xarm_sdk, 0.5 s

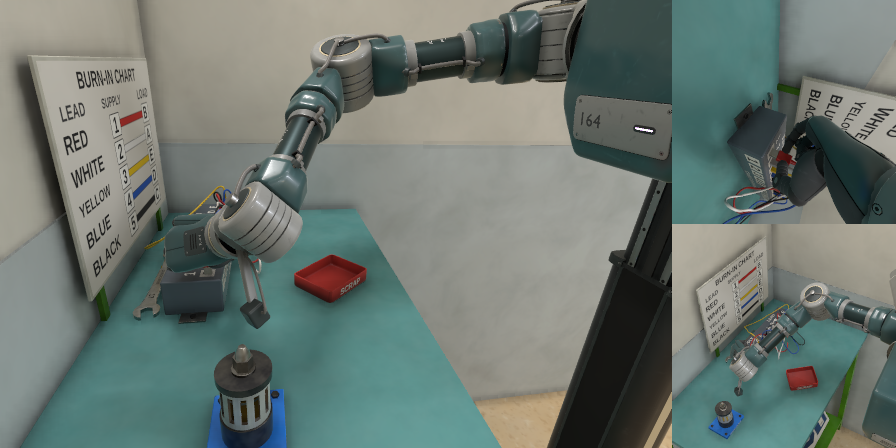R 616 -149 900, -7 -84 -53, 100 -2 -9, 4, tips 18 33 107, 19 59 108, 6 45 63, -10 43 56, -22 42 51. Base. Camera 520 414 1194, -18 -90 -39, -98 18 4
arm.set_servo_cartesian([616.0, -149.4, 899.6, -170.0, 57.2, 97.0])
arm.set_gripper_position(34)
arm.move_thumb(17.7, 32.9, 106.5)
arm.move_index(19.2, 58.8, 107.5)
arm.move_middle(6.4, 44.7, 62.8)
arm.move_ring(-9.9, 43.1, 55.7)
arm.move_little(-21.9, 41.9, 50.6)
base.move(0.0, 0.0, 0.0)

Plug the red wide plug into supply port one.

arm.set_servo_cartesian([614.9, -152.2, 901.3, -172.4, 47.6, 95.2])
arm.set_gripper_position(0)
arm.move_thumb(19.1, 37.9, 104.7)
arm.move_index(19.4, 52.7, 104.5)
arm.move_ring(-10.0, 43.3, 55.5)
arm.move_little(-21.5, 41.9, 50.6)
base.move(0.0, 0.2, 0.0)
